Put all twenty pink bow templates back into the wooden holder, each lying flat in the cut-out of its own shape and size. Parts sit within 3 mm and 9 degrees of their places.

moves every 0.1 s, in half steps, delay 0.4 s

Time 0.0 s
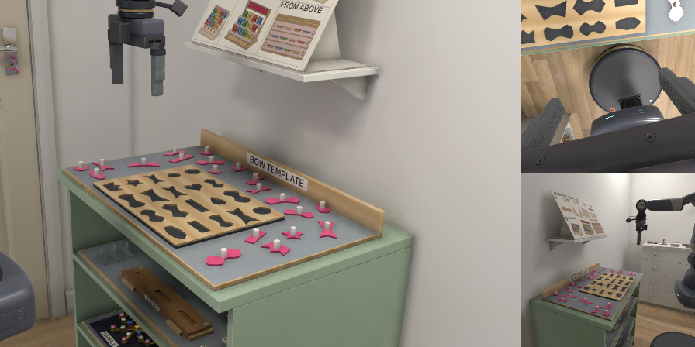C521 R445577543500600500572500431110e390508481

hold
R494490501502496499500
R482474504506490495500
R468454508512484492500
R454434510515476489500
R447424513517472488500
R447422513519470489500
R455434512517474490500
R465450509512482492500
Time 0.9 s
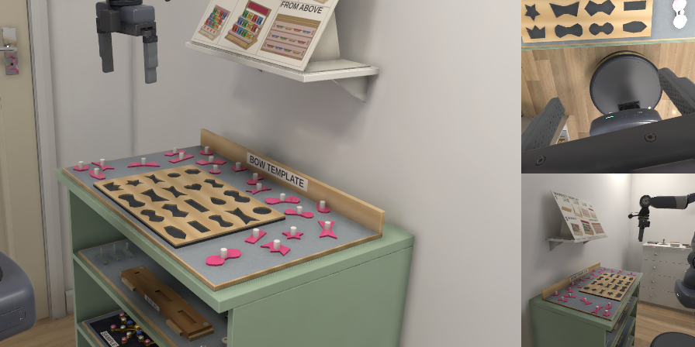C521 R437565546507599509582500443110e384507474

R477466508509488496500
R488480503506492499500
R496492500
hold
hold
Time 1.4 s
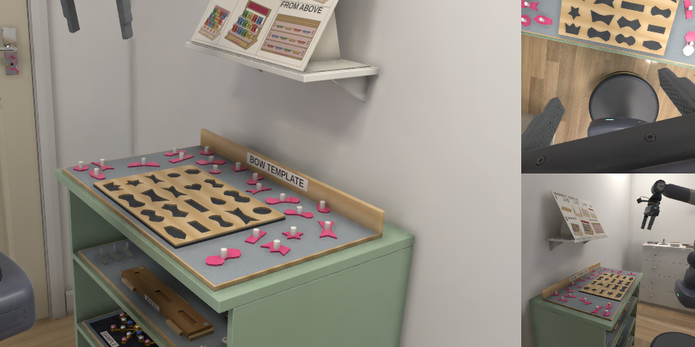C521 R427551548511597523591500459110e377507464

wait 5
B501501499
B505508495
R502500499 B512519488
B519531481
B526541475
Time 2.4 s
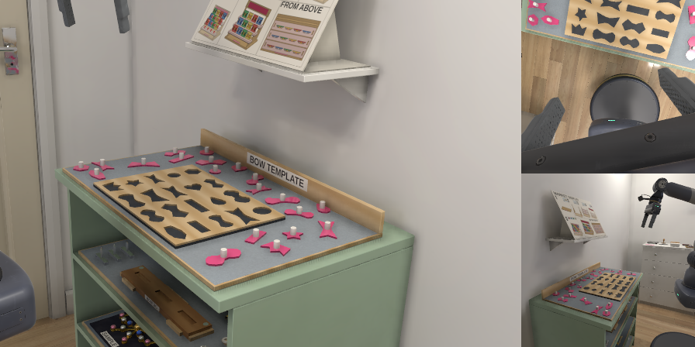C521 R427551548510597524591500460110e377508464

B530546471
B531548470
B531548470
B528543473
B522535478
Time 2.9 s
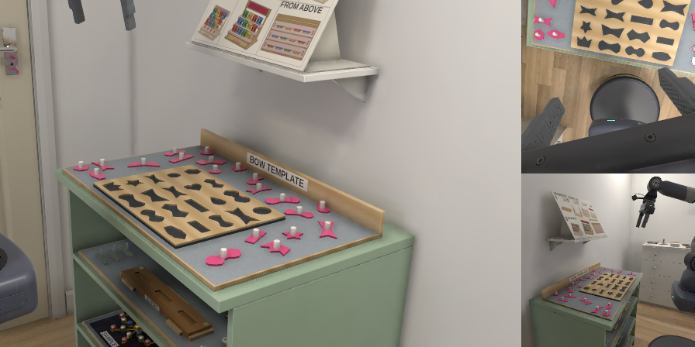C521 R429551564512597523588500453110e372508484

B515523485
B507511492
hold
hold
hold
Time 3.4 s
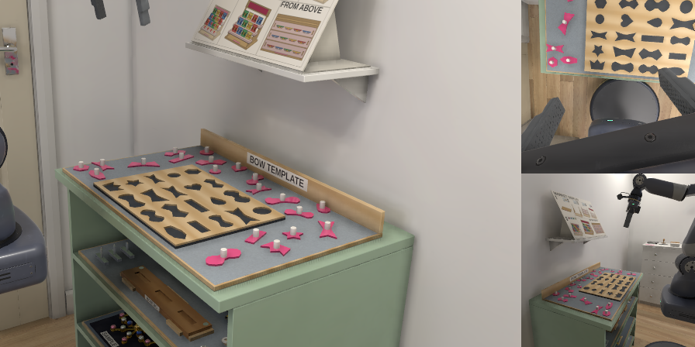C521 R432551584514597521583500445110e369508509

hold
hold
hold
hold
R500510500e500510500
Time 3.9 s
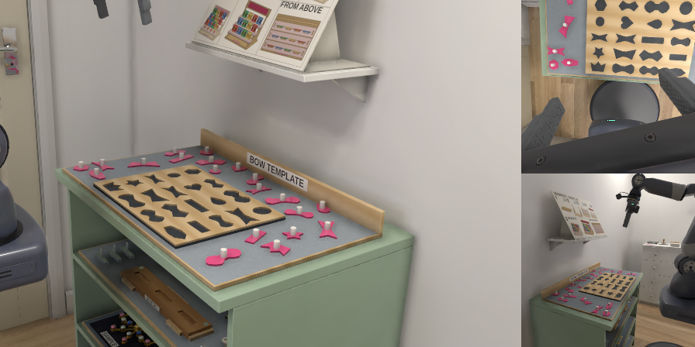C521 R433551584514597522583500445110e369508509

R500524500e500524500
R501538497e500536500
R501548497e499542498
R502548499e499542498
R500542500e500540500
R499538498e500540500
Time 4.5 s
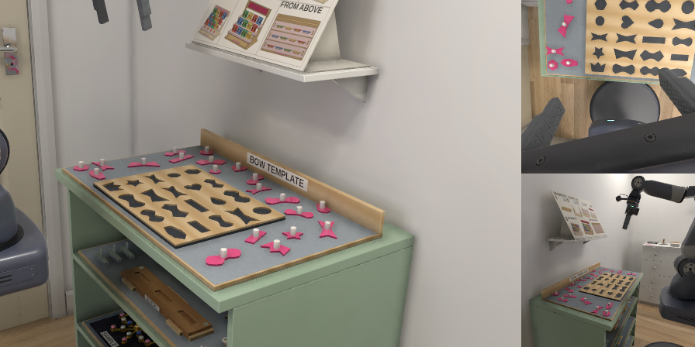C521 R433556584514597522583500445110e369512509

R499540498e500540500
R502538499e500540500
R502536499e500540500
R502540499e500540500
R499540498e500540500
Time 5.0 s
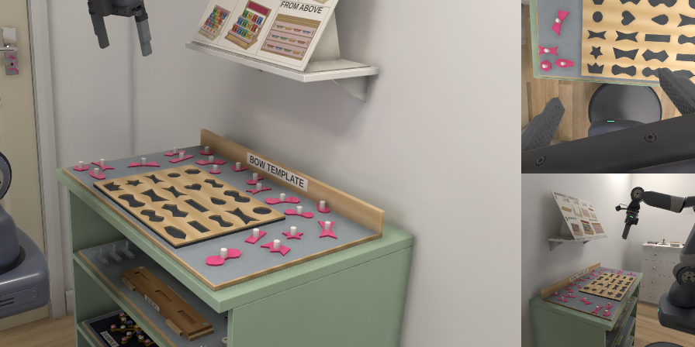C521 R433569584514597522583500445110e369524509

R499532498e500540500
R500518500e501532502
R502506499
hold
hold
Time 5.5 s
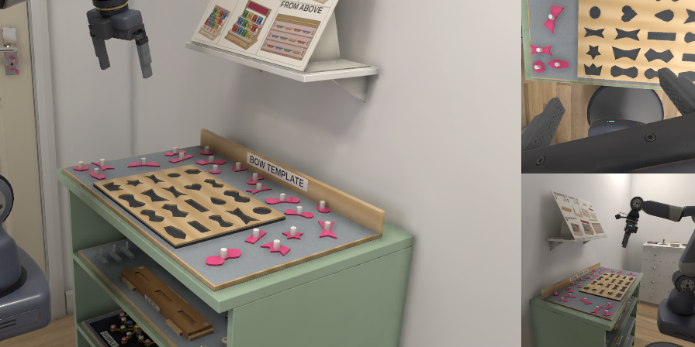C521 R433579583514597522583500445110e369535509

hold
hold
R498502501500500500460
R495506504500500500460
R487522515500500500460
R476538529500500500460
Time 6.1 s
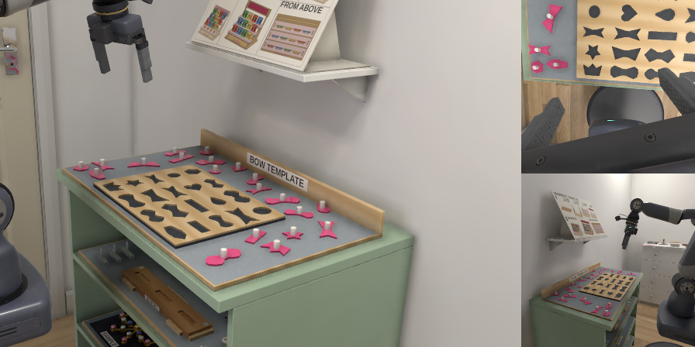C521 R433580584514597522583500444110e369536509

R463556543500500500460
R453572556500500500460
R450578560500500500460
R449578561501498502467
R448578559
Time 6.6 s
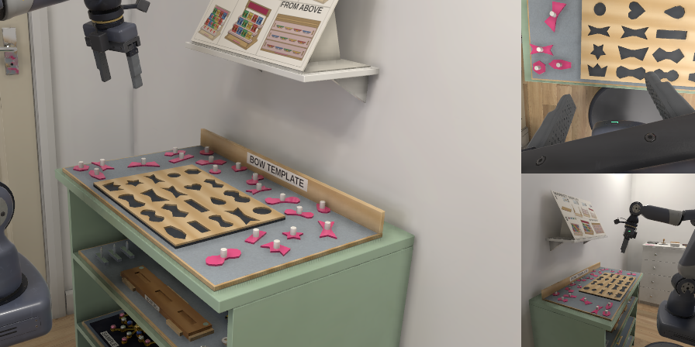C521 R426590591515597521583500444068e370536509

R448578559
R450578560
R450578560
R449580561
R450576560
